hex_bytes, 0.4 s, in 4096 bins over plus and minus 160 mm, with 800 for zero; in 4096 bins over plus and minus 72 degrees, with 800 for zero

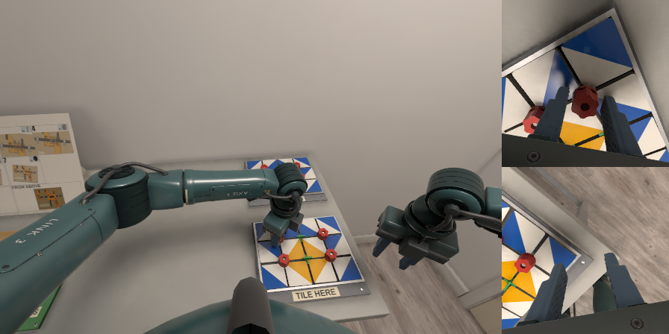R 300 454 211, -1 100 0, 86 1 -52, 42. L 77 526 302, 0 100 0, 58 0 82, 35. Base. Head 0 42. Camera 572, 0 67 74, 100 0 0

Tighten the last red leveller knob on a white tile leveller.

8008008008008008009F48008008007FF8007F8FEE800800800800800
